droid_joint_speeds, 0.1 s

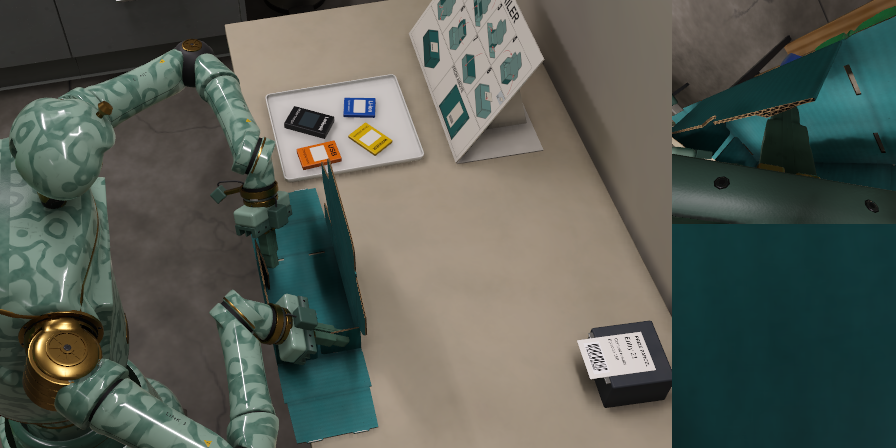R joints 83 42 -90 131 49 -111 128, 540 -144 48, 83 -2 -56, 3 100 1, 2. L joints 95 39 -85 119 110 -76 57, 446 39 62, 1 -48 -88, 68 64 -34, 0. Torso joints 213. Base. Camera 387 -1004 1483, 11 61 -79, 98 -20 -2

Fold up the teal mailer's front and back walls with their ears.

[0.00, 0.02, 0.00, 0.01, -0.01, 0.02, -0.01, 1.00, -0.19, 0.47, 0.21, -0.23, 0.41, 0.00, -0.95, 1.00, 0.000, 0.000, 0.000, 0.00]
